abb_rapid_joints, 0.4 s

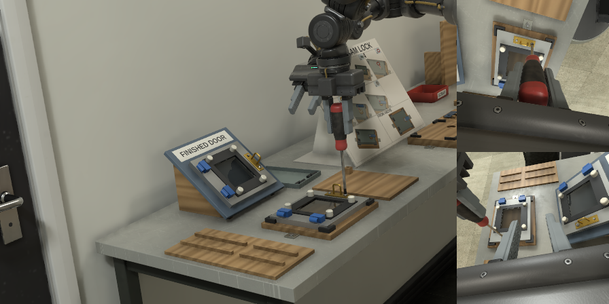R joints 102 58 -108 122 -22 4 -92, 523 -160 194, 33 77 -54, 92 -39 0, 38. L joints 130 -12 -122 99 -44 34 -96, 439 -46 172, -2 2 -100, -87 48 3, 30. Torso joints 735. Base. Camera 395 1465 560, 18 -95 -27, -98 -16 -11
T_ROB_R: MoveAbsJ [102.0,58.3,-108.4,122.0,-22.5,3.9,-91.6], vmax, fine, tool0;
T_ROB_R: g_MoveTo 38.3;
T_ROB_L: MoveAbsJ [129.5,-11.8,-122.4,99.3,-44.1,33.6,-96.1], vmax, fine, tool0;
T_ROB_L: g_MoveTo 29.9;
Set_torso [735.5];
Set_base [0.0,0.0,0.0];

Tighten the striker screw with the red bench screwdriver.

T_ROB_R: MoveAbsJ [101.9,58.2,-108.4,121.8,-22.4,3.9,-91.6], vmax, fine, tool0;
T_ROB_L: MoveAbsJ [129.5,-11.8,-122.6,99.5,-43.7,33.3,-98.9], vmax, fine, tool0;
T_ROB_L: g_MoveTo 0.2;
